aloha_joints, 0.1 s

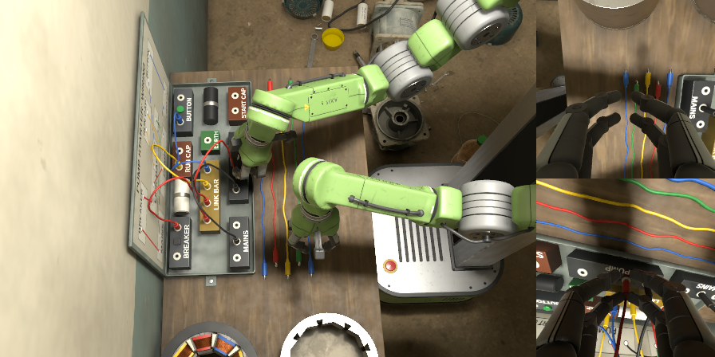R joints -24 20 12 80 136 119 58, 581 7 79, 26 5 -96, -26 97 -2, 13, tips 18 -14 147, 18 14 147, -18 8 146, -18 -9 147. L joints -8 -33 79 61 117 138 -48, 435 190 99, 0 17 -99, 100 0 0, 12, tips 18 14 147, 18 -14 147, -18 -15 147, -18 14 147. Torso joints 757. Base. Camera 513 462 1274, 1 -33 -94, -100 2 -2
[-0.145, -0.573, 1.373, 1.072, 2.039, 2.416, -0.835, 0.10, 0.018, 0.014, 0.147, 0.018, -0.014, 0.147, -0.018, -0.015, 0.147, -0.018, 0.014, 0.147, -0.415, 0.349, 0.212, 1.389, 2.375, 2.081, 1.004, 0.10, 0.018, -0.014, 0.147, 0.018, 0.014, 0.147, -0.018, 0.008, 0.146, -0.018, -0.009, 0.147, 0.757, 0.000, 0.000, 0.000]

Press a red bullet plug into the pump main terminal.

[-0.144, -0.569, 1.372, 1.068, 2.039, 2.417, -0.836, 0.10, 0.018, 0.014, 0.147, 0.018, -0.014, 0.147, -0.018, -0.015, 0.147, -0.018, 0.014, 0.147, -0.413, 0.349, 0.205, 1.382, 2.381, 2.073, 1.008, 0.10, 0.018, -0.014, 0.147, 0.018, 0.014, 0.147, -0.019, -0.002, 0.142, -0.022, 0.000, 0.143, 0.757, 0.000, 0.000, 0.000]
